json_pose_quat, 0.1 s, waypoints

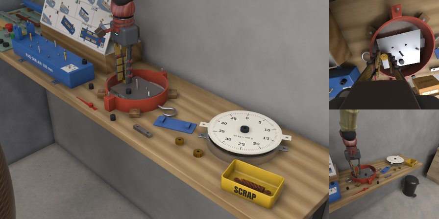R 691 -33 55, -1 0 -100, -35 -94 0, 22. Camera -236 -845 723, 68 48 -55, 58 -82 0
{"arm": {"position": [0.691, -0.033, 0.055], "rotation": [0.001, -0.984, 0.179, 0.006], "gripper": 0.022}}

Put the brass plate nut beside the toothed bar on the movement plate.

{"arm": {"position": [0.689, -0.034, 0.055], "rotation": [-0.003, -0.802, 0.597, 0.005], "gripper": 0.018}}
